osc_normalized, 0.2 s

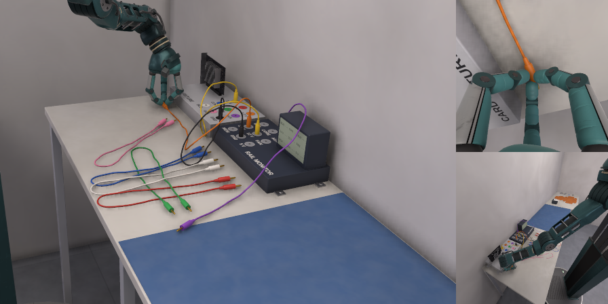R 568 67 18, -1 0 -100, -27 96 0, 7, tips 0 -13 149, 10 6 148, -9 5 148. Base. Camera -589 -1072 677, 71 54 -45, 63 -77 6

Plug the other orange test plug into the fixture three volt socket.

[-0.015, -0.039, 0.074, 0.000, 0.000, -0.014, 1.00, 0.000, 0.029, -0.007, -0.019, -0.014, -0.004, 0.024, -0.026, -0.011, 0.000, 0.000, 0.000]
